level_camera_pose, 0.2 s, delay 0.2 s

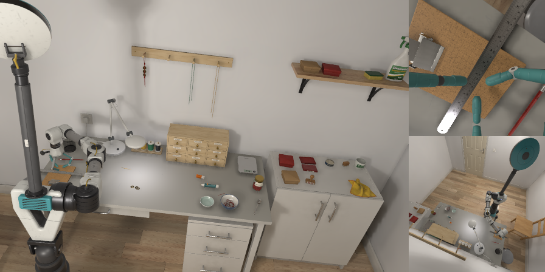R -792 1488 1631, 0 100 -1, 4 1 100, 34, tips 0 -24 164, 20 11 164, -20 11 164. Base. Camera 1503, 6 56 82, 99 -10 0
R302872658500600499504501600034t500500500i500500500m500500500 B500500500

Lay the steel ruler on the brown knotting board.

R309857648488598518505483598045t500495503i505503503m495503503
